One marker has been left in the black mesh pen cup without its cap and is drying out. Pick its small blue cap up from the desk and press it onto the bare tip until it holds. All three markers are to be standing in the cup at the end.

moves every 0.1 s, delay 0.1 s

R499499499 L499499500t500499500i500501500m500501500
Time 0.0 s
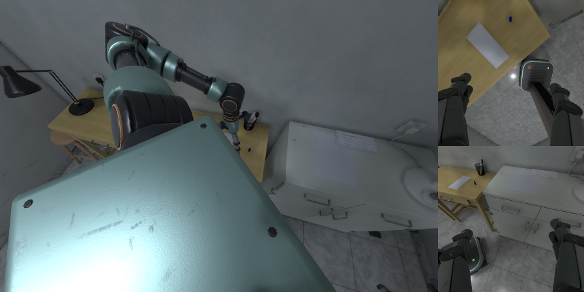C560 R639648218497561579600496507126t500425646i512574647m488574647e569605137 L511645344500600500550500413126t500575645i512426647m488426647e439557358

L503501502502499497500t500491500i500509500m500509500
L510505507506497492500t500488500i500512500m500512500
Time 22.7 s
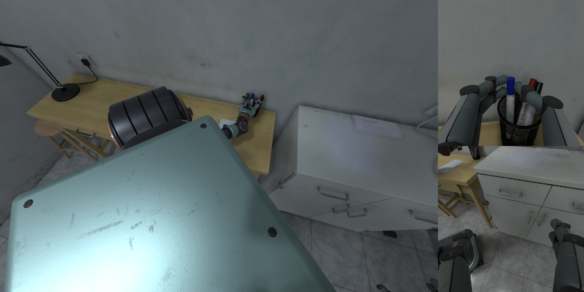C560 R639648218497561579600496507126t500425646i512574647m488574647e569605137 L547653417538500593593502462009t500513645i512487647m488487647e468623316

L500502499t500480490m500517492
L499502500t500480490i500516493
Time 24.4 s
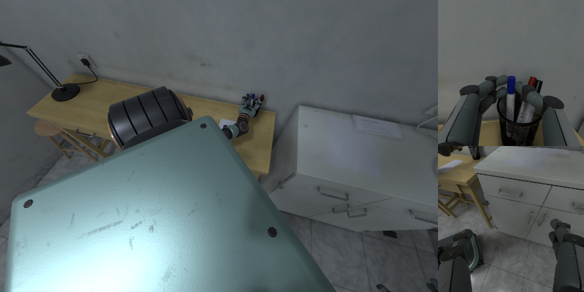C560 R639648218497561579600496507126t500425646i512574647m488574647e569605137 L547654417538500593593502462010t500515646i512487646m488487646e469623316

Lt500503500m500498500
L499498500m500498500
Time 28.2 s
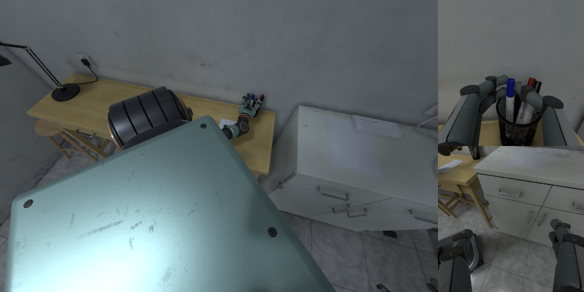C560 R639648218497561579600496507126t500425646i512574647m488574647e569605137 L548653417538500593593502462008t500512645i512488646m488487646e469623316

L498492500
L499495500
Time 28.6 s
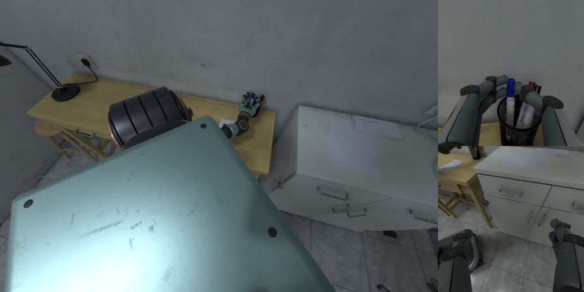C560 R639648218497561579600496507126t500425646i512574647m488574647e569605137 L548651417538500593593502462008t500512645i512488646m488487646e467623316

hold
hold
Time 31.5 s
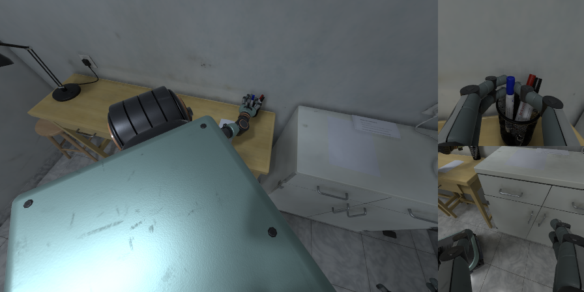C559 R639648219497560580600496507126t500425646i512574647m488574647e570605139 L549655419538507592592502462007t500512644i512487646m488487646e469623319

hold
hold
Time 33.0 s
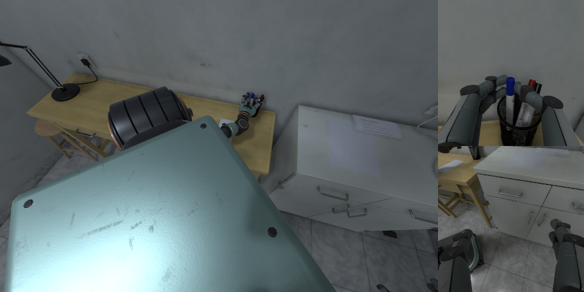C560 R639648218497561579600496507126t500425646i512574647m488574647e569605137 L547652417538504592592502462007t500512644i512487646m488487646e466623317

hold
hold
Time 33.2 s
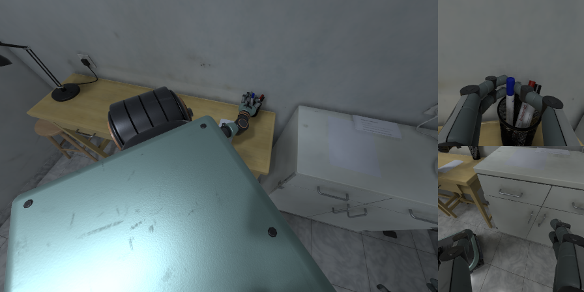C560 R639648218497561579600496507126t500425646i512574647m488574647e569605137 L547652417538504592592502462007t500512644i512487646m488487646e466623317

hold
hold
L499502501497500501500
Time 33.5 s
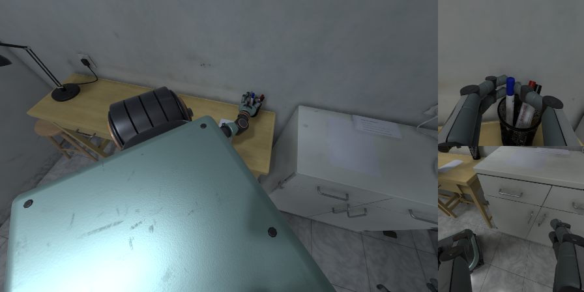C560 R639648218497561579600496507126t500425646i512574647m488574647e569605137 L547652417538504592592502462007t500512644i512487646m488487646e466623317

L499505501495500502500
L499505501496500502500
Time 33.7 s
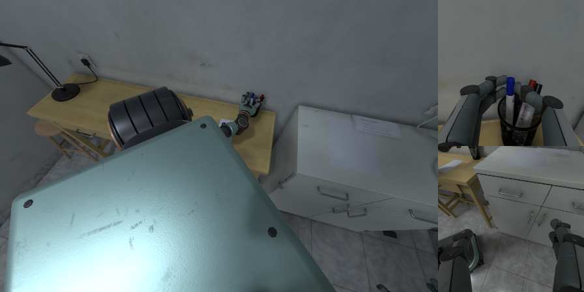C560 R639648218497561579600496507126t500425646i512574647m488574647e569605137 L547652418538507592592502462007t500512644i512487646m488487646e466623317

L499504500497500501500
L500503500
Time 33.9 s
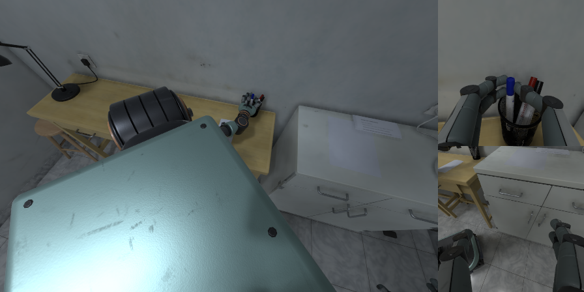C560 R639648218497561579600496507126t500425646i512574647m488574647e569605137 L547654418538510592592502461007t500512644i512487646m488487646e466622317

L500503500
hold
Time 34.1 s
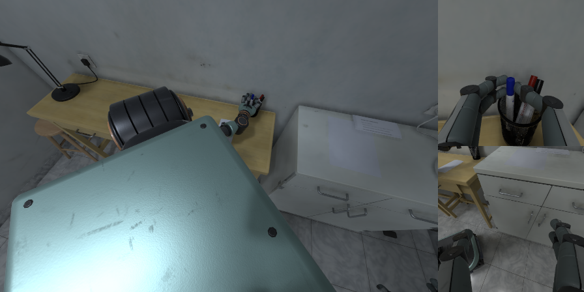C560 R639648218497561579600496507126t500425646i512574647m488574647e569605137 L547654418538510592592502461007t500512644i512487646m488487646e466622318

hold
hold
hold
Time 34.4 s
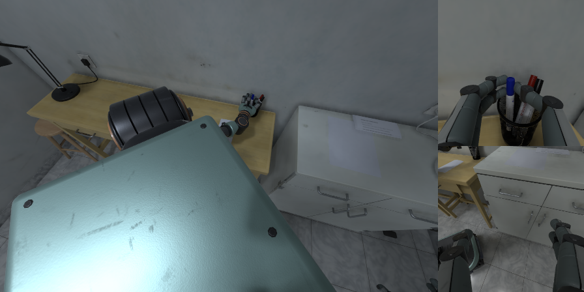C560 R639648218497561579600496507126t500425646i512574647m488574647e569605137 L548655418538510592592502461007t500512644i512487646m488487646e466623318

hold
Lt500484493i500513495m500513495
Lt500499500i500501500m500501500
Lt500501500i500499500m500499500
Lt500502500i500497500m500498500
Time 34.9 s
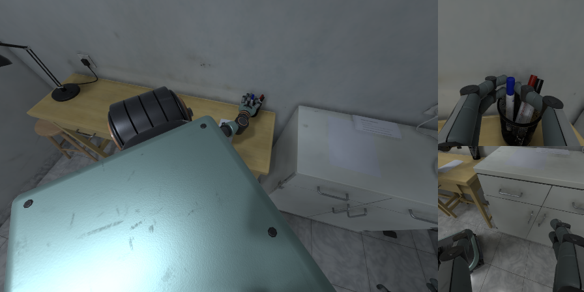C560 R639648218497561579600496507126t500425646i512574647m488574647e569605137 L548655418538510592592502461010t500513645i512486647m488486647e466623318

Lt500503499i500497499m500497499
Lt500508500i500492500m500492500
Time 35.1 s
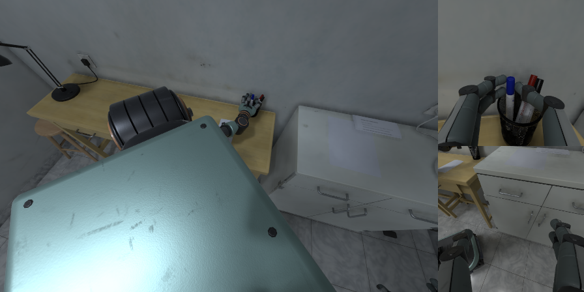C560 R639648218497561579600496507126t500425646i512574647m488574647e569605137 L548655418538510592592502461012t500514645i512485647m488485647e466623318

Lt500518500i500485500m500484500
L499498500t500517500i500484500m500484500
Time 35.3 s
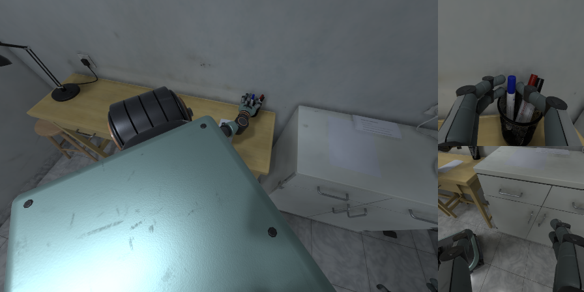C560 R639648218497561579600496507126t500425646i512574647m488574647e569605137 L548655418538511592592502461021t500519645i512481647m488481646e466623317

Lt500512500m500489500
hold
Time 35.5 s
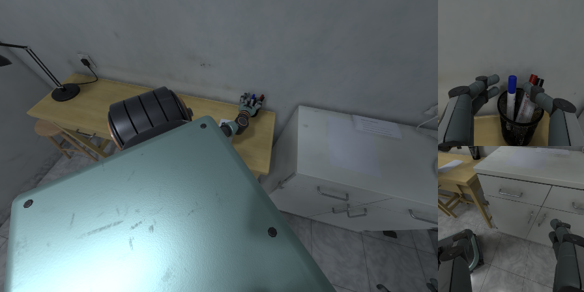C560 R639648218497561579600496507126t500425646i512574647m488574647e569605137 L548655418538511592592502461043t500531645i512471647m488470646e466623317

hold
hold
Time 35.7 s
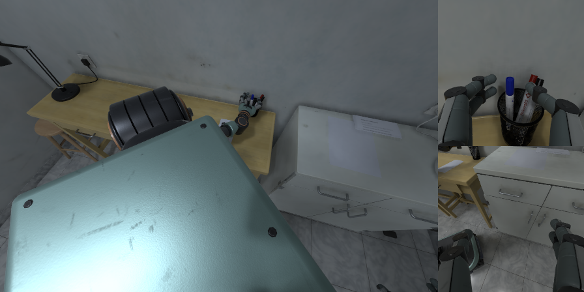C560 R639648218497561579600496507126t500425646i512574647m488574647e569605137 L548655418538510592592502461049t500533645i512467646m488468646e466623318

hold
hold
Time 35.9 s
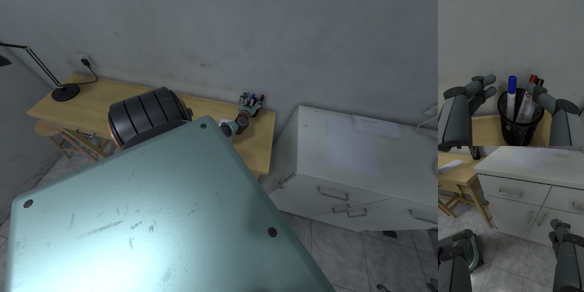C560 R639648218497561579600496507126t500425646i512574647m488574647e569605137 L548655418538510592592502461049t500534645i512467646m488468646e466623318

L499498499
hold
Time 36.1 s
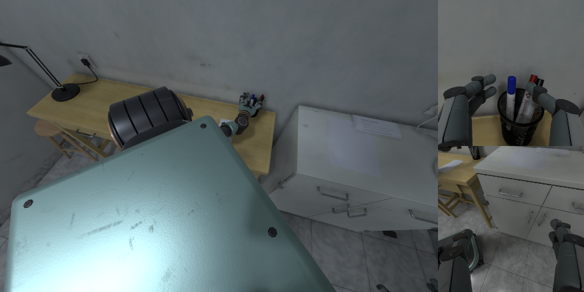C560 R639648218497561579600496507126t500425646i512574647m488574647e569605137 L548655418538510592592502461049t500534645i512467646m488467646e466623318

L498498498
L497497494
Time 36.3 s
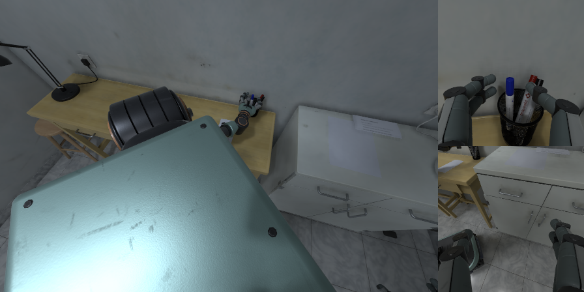C560 R639648218497561579600496507126t500425646i512574647m488574647e569605137 L547654418538510592592502461049t500534645i512467646m488467646e466623317

L495494490
L494492488
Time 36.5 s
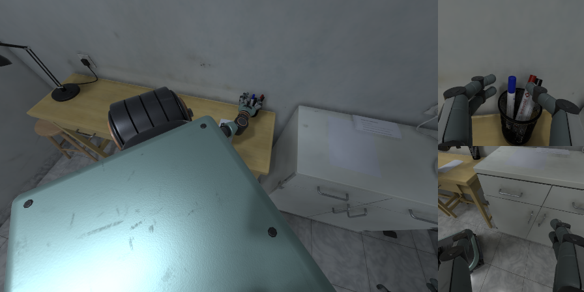C560 R639648218497561579600496507126t500425646i512574647m488574647e569605137 L547654416538511592592502461049t500534645i512467646m488467646e465623317

L491487482501499499500
L488481474502498498500
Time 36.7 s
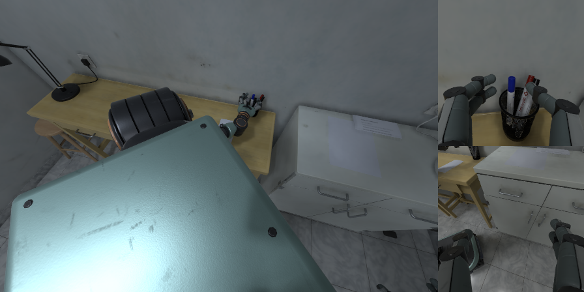C560 R639648218497561579600496507126t500425646i512574647m488574647e569605137 L546652413538510592592502462049t500534645i512467646m488467646e462623316

L486477468503498498500
L485476465503498498500
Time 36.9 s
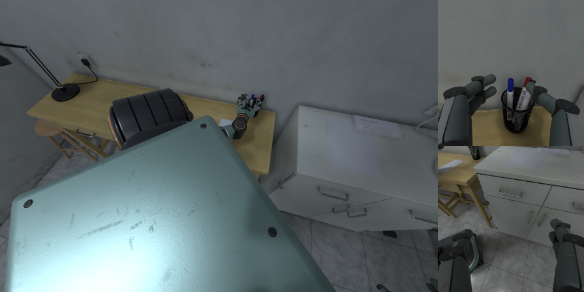C560 R639648218497561579600496507126t500425646i512574647m488574647e569605137 L543647407537508593593501463049t500534645i512467646m488467646e457623312

L485479468503498498500
L488483475502498498500
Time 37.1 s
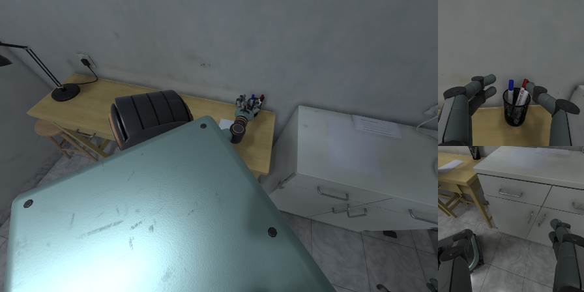C560 R639648218497561579600496507126t500425646i512574647m488574647e569605137 L540642399535506593594500465049t500534645i512467646m488467646e452623308

L493489485502499499500
L497495494
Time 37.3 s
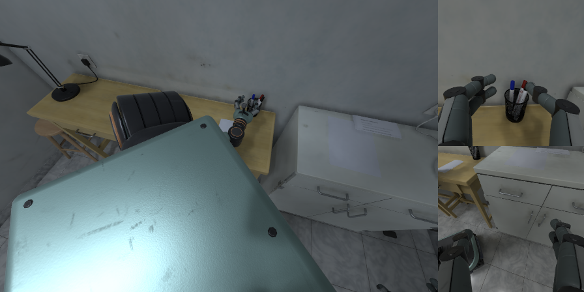C560 R639648218497561579600496507126t500425646i512574647m488574647e569605137 L538640395534505594594500466049t500534645i512467646m488467646e448622305

hold
hold
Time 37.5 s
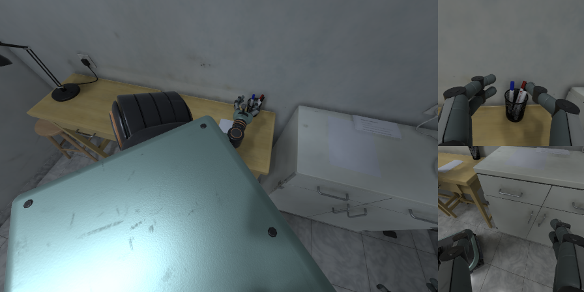C560 R639648218497561579600496507126t500425646i512574647m488574647e569605137 L537639394534504594594500466049t500534645i512467646m488467646e447622304

hold
hold
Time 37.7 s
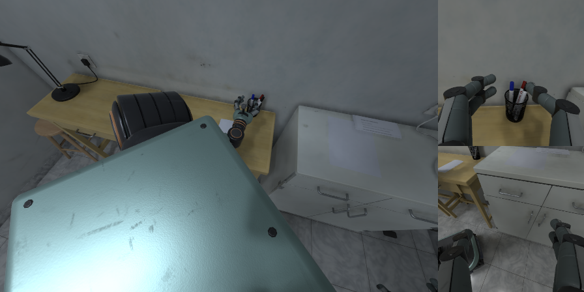C560 R639648218497561579600496507126t500425646i512574647m488574647e569605137 L537639394534504594594500466049t500534645i512467646m488467646e447622303

hold
hold
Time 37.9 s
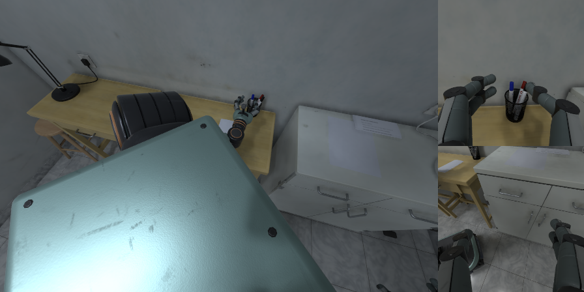C560 R639648218497561579600496507126t500425646i512574647m488574647e569605137 L537639394534504594594500466049t500534645i512467646m488467646e447622303

hold
hold
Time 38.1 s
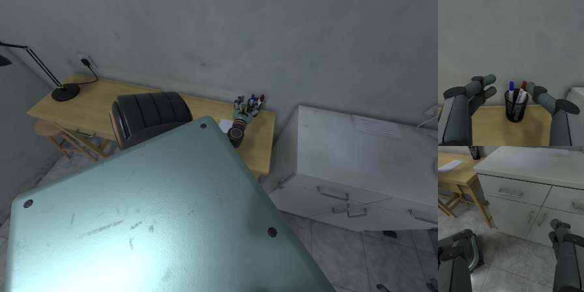C560 R639648218497561579600496507126t500425646i512574647m488574647e569605137 L537639394534504594594500466049t500534645i512467646m488467646e447622303

hold
hold
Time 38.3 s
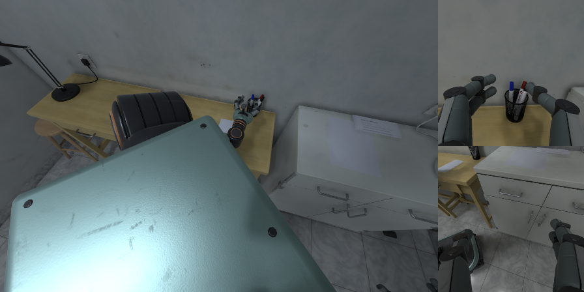C560 R639648218497561579600496507126t500425646i512574647m488574647e569605137 L537639394534504594594500466049t500534645i512467646m488467646e447622303

hold
hold
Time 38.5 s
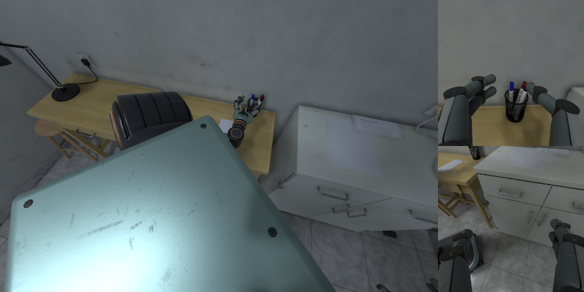C560 R639648218497561579600496507126t500425646i512574647m488574647e569605137 L537639394534504594594500466049t500534645i512467646m488467646e447622304

hold
hold
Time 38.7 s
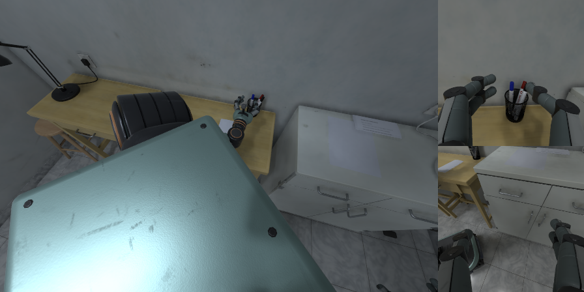C560 R639648218497561579600496507126t500425646i512574647m488574647e569605137 L537639394534504594594500466049t500534645i512467646m488467646e447622303

hold
hold
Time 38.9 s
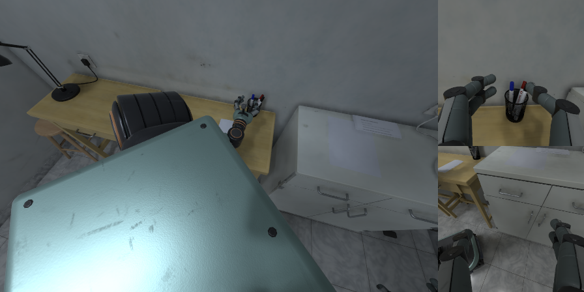C560 R639648218497561579600496507126t500425646i512574647m488574647e569605137 L537639394534504594594500466049t500534645i512467646m488467646e447622303

hold
hold
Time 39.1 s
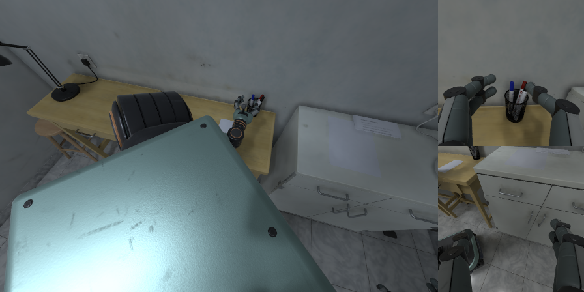C560 R639648218497561579600496507126t500425646i512574647m488574647e569605137 L537639394534504594594500466049t500534645i512467646m488467646e447622303

hold
hold
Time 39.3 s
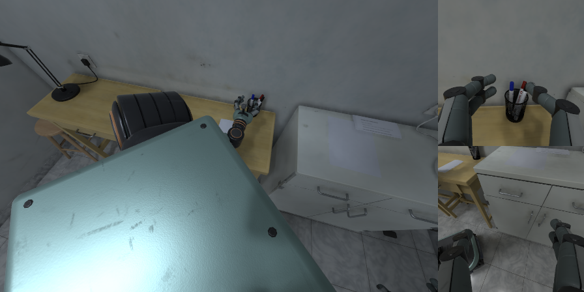C560 R639648218497561579600496507126t500425646i512574647m488574647e569605137 L537639394534504594594500466049t500534645i512467646m488467646e447622303

hold
hold
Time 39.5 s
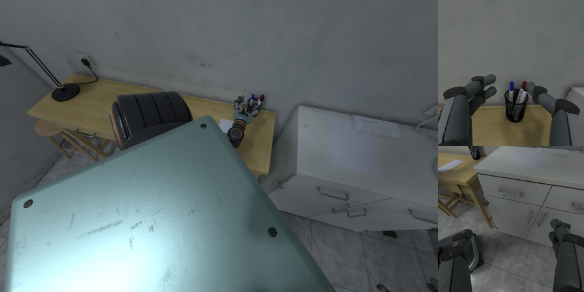C560 R639648218497561579600496507126t500425646i512574647m488574647e569605137 L537639394534504594594500466049t500534645i512467646m488467646e447622303

hold
hold
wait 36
done
